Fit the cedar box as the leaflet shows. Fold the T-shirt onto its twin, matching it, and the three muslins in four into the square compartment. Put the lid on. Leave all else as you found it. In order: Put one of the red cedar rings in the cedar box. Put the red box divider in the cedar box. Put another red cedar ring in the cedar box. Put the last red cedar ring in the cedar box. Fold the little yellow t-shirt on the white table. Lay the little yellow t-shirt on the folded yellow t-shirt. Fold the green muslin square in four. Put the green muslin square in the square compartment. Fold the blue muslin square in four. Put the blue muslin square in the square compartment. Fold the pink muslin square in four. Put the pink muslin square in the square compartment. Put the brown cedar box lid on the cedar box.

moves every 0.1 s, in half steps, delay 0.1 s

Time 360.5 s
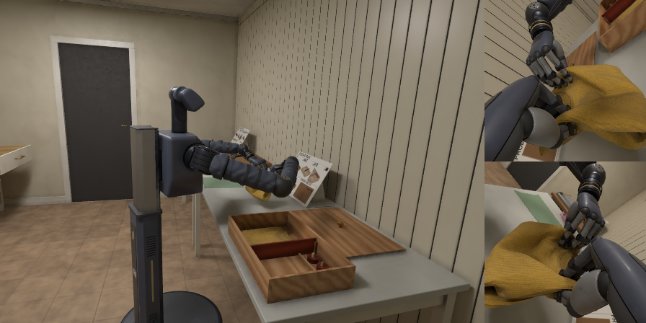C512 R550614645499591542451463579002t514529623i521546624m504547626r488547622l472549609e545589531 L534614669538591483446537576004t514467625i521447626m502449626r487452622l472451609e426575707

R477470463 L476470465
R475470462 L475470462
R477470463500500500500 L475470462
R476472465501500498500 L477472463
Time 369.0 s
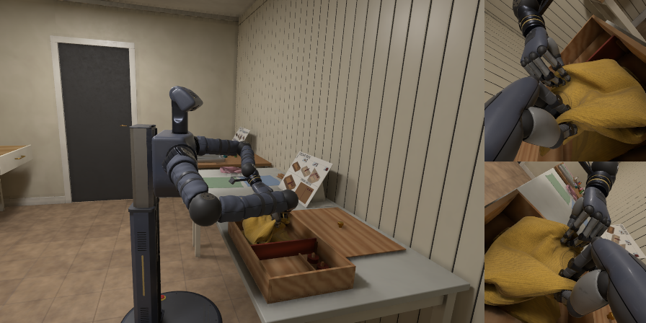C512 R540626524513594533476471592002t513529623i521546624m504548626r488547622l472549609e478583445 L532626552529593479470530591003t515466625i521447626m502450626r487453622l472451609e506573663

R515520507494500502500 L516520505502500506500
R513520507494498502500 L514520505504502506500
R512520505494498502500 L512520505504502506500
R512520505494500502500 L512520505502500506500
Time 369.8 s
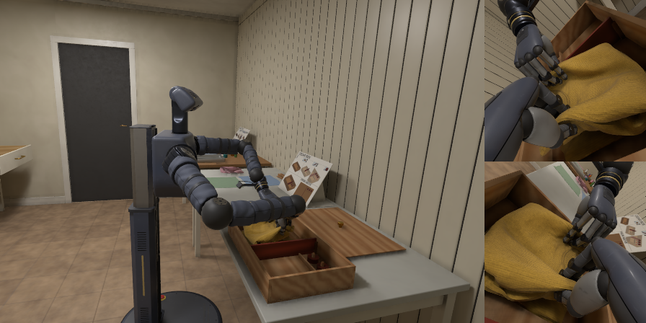C512 R546635526507597525475477594002t513529623i521546624m504548626r488547622l472549609e486588451 L537636554520596483469523592003t515466625i521447626m502450626r487453622l472451609e508570660

R508520505494500502500 L508520503502500506500
R508518503494498504500 L508518503502502506500
R506514504 L506514502502502506500
R504510502496500502500 L506510502
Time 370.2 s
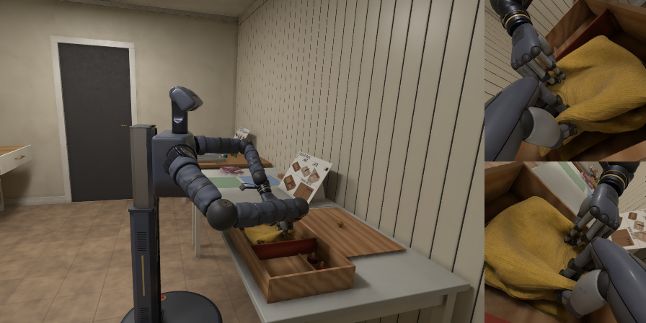C512 R547639527504598522475480595002t513529623i521546624m504548626r488547622l472549609e489590453 L539639554516597484469520593003t515466625i521447626m502450626r487453622l472451609e509569658

hold
hold
R500500500
hold
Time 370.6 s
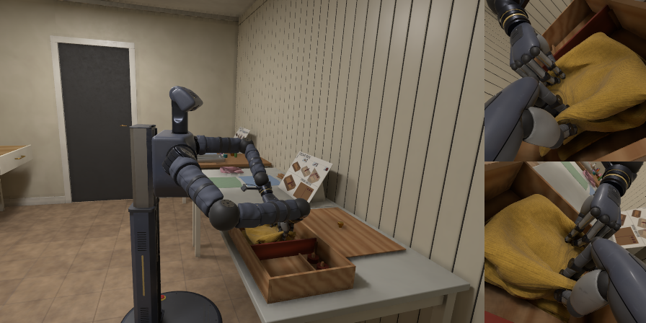C512 R548641527503598520475481595002t513529623i521546624m504548626r488547622l472549609e490590454 L540641555515598485469519593003t515466625i521447626m502450626r487453622l472451609e509568657

hold
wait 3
R498504498498500500500 L498504498502500502500
R494506498496500500500 L494508496504500504500
R492508497496500500500 L494508496504500504500
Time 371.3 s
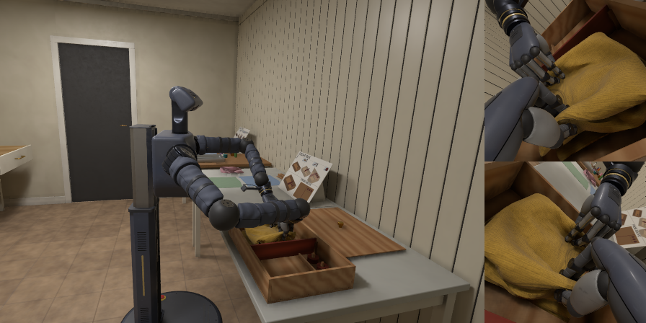C512 R547641527503598519475483595002t513529623i521546624m504548626r488547622l472549609e490590454 L539641554514598486469518593003t515466625i521447626m502450626r487453622l472451609e509568656

R492508497496500500500 L494508496504500504500
L494506498
hold
hold
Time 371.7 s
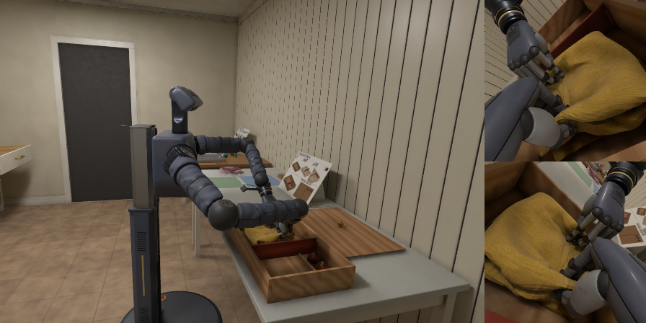C512 R546642527503598517475484596002t513529623i521546624m504548626r488547622l472549609e489590454 L538642554512598488469516594003t515466625i521447626m502450626r487453622l472451609e510567655

hold
Rt506533487i498483491m501490494r500501500l500501500 Lt504461481i497524489m503513493r500499500
R500500498498500500500t504521493i500497498m500501497r499508501l498508501 L498502500500500502500t502476491i499510495m502501497r499491501l499493501
Rt502500500i501518502m499516500r499518501l498520501 L498502502502500502500t500501498i500489500m501486500r499482501l498480501
R500500498496500500500t501487502i500529501m499529502r500526500l500526500 Lt499515499i499479500m500477499r499474500l500473500e502488496
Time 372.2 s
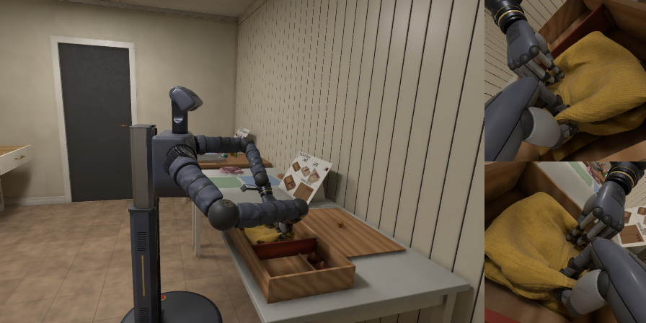C512 R546642526503599516475485596005t514532623i522551625m504554625r487555623l470557610e489590454 L538642554512599488469515594006t516465624i521444627m504445626r487444623l471443610e510566654

R500500498t501483502i499527500m500524500r501518499 L498500502502500502500t499520500i499478499m500480499r500480500
R502498498498500498500 L498500502504500502500t500518500i499480498m500485499r501489499
R502498498498500498500t501496500i500505500m500503499r500505499l501505499 L498500502t500506500i500487497m500494500r501496499l501496499
R502498498 L500498502502500500500i500492498m500498500r501498499
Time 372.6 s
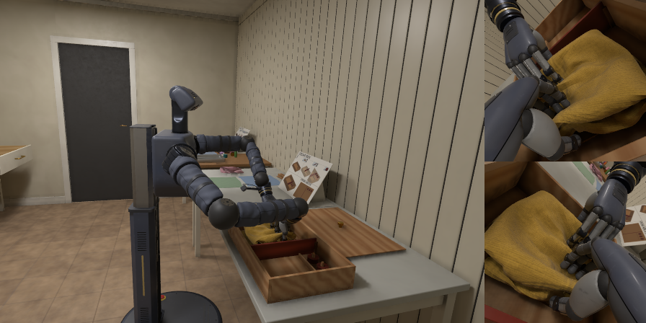C512 R547642525504599514475487596045t515516625i521577625m504577625r488574622l472577610e489589454 L538642555511599490469513594048t515485624i520420624m504423625r487424622l472422610e510564653

R500498498498500500500t500501500r500503500 L500498504502500500500t500498500
R500498498496500500500i500499500 L498498504502500502500i500504501m500501500
R500498498 L498498502502500502500i500507502
hold
